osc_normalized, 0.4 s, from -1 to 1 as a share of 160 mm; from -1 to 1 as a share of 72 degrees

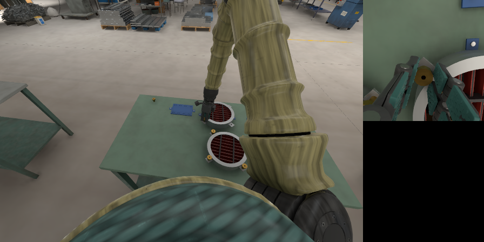R 631 -448 75, 0 0 -100, 61 -79 0, 25. Base. Camera 121 -34 778, 60 -27 -76, -41 -91 0

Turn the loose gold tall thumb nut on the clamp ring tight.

[0.002, -0.001, 0.000, -0.007, 0.000, -0.654, 0.62, 0.000, 0.000, 0.000]
